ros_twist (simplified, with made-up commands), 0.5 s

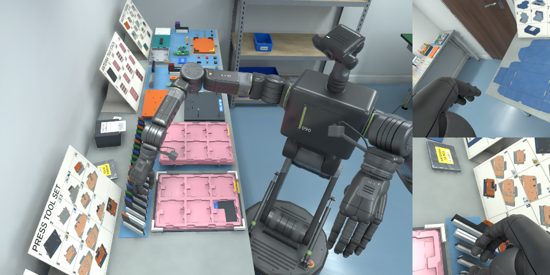R 557 -451 133, -14 5 -99, 99 -10 -14, 12, tips 15 33 124, 24 60 125, 6 60 125, -10 41 66, -21 39 60. L 606 165 488, 0 0 -100, -100 0 0, 96, tips 15 12 123, 21 -106 124, 4 -106 125, -13 -107 122, -28 -104 102. Base. Camera 1109 106 1095, -64 -37 -67, -53 85 4

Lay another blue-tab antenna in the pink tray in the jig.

right_twist: {linear: {x: 0.080, y: -0.107, z: -0.067}, angular: {x: -0.07, y: -0.23, z: 0.21}}
right_gripper: {position: 0.012}
right_thumb: {thumb_x: 0.000, thumb_y: 0.000, thumb_z: 0.000}
right_index: {index_x: 0.000, index_y: 0.000, index_z: 0.000}
right_middle: {middle_x: 0.000, middle_y: 0.000, middle_z: 0.000}
right_ring: {ring_x: 0.000, ring_y: 0.000, ring_z: 0.000}
right_little: {little_x: 0.000, little_y: 0.000, little_z: 0.000}
left_twist: {linear: {x: 0.000, y: 0.000, z: 0.000}, angular: {x: 0.00, y: 0.00, z: 0.00}}
left_gripper: {position: 0.096}
left_thumb: {thumb_x: 0.000, thumb_y: 0.000, thumb_z: 0.000}
left_index: {index_x: 0.000, index_y: 0.000, index_z: 0.000}
left_middle: {middle_x: 0.000, middle_y: 0.000, middle_z: 0.000}
left_ring: {ring_x: 0.000, ring_y: 0.000, ring_z: 0.000}
left_little: {little_x: 0.000, little_y: 0.000, little_z: 0.000}
cmd_vel: {linear: {x: 0.000, y: 0.000}, angular: {z: 0.000}}
